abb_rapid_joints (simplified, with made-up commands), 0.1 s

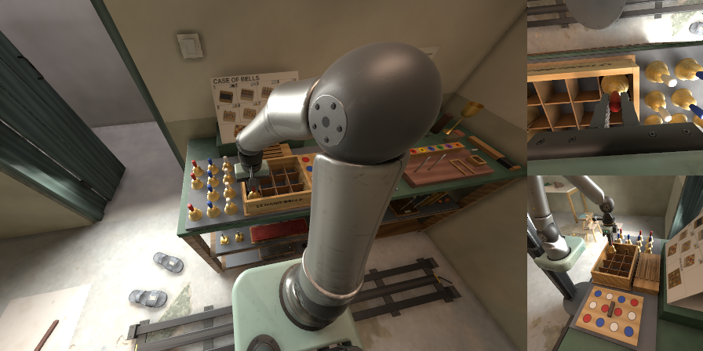R joints -6 9 11 128 -3 43 19, 395 103 156, 0 0 -100, 0 100 0, 16. Torso joints 517. Camera 8 136 703, 62 -12 -78, -18 -98 0
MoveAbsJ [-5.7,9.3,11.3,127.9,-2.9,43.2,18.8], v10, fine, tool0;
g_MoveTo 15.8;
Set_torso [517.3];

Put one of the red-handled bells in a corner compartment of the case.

MoveAbsJ [-6.4,14.0,10.8,130.1,-4.6,36.2,20.4], v300, fine, tool0;
g_MoveTo 0.0;
